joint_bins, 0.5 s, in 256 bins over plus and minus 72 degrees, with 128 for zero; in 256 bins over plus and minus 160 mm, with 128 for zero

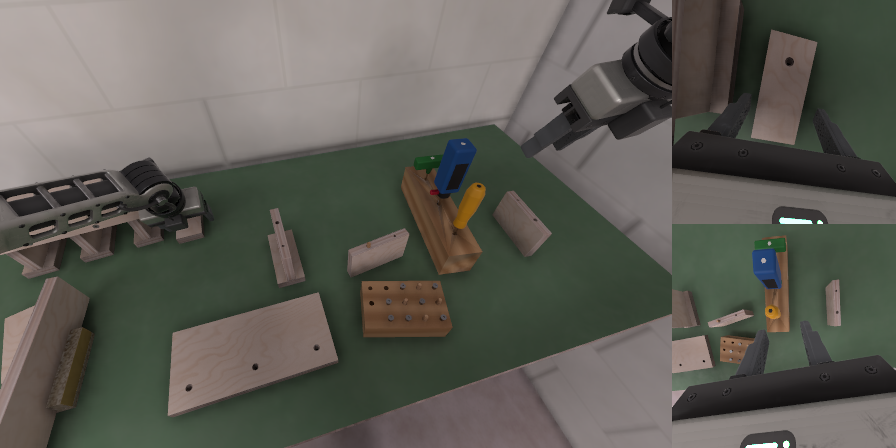R joints 130 69 -122 115 -85 68 25, 457 -288 306, 38 13 -92, 33 -94 0, 42. L joints 62 50 -88 79 -128 55 63, 552 348 26, 39 15 -91, 35 -94 0, 82. Torso joints 467. Base. Head 0 50. Camera 117 1 536, 64 0 -77, 1 -100 0

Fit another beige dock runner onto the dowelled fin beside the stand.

128 128 128 128 128 128 128 98 127 127 128 126 128 127 128 189 128 128 128 128 128 128
